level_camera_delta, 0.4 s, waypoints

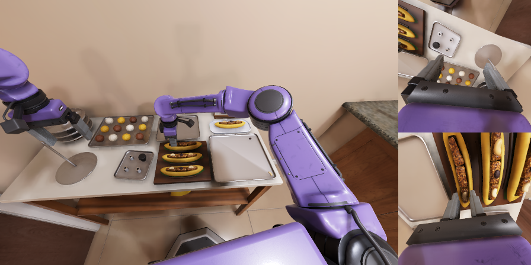R -122 512 401, -1 100 0, 7 0 -100, 26. L -407 326 270, 0 100 0, -98 0 -22, 94. Base. Camera 591, 0 74 67, 100 0 0

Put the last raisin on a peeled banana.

R526487505500498500500 L500500500 B500500500
